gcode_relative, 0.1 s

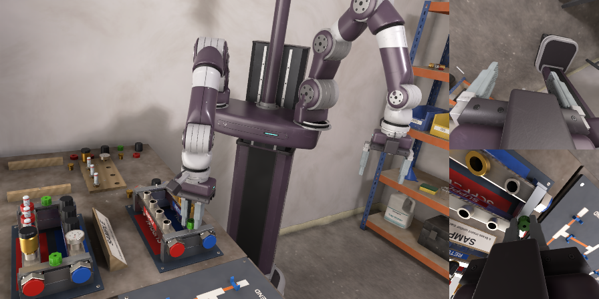R 552 -19 108, 1 0 -100, -4 100 0, 23. L 241 418 226, 0 0 -100, 0 -100 0, 94. Base. Camera 1235 276 600, -88 -29 -36, -35 93 10

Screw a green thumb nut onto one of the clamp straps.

T1 G91 G1 X0.2 Y0.1 Z-3.5 A0.0 B0.0 C0.5 S19.2
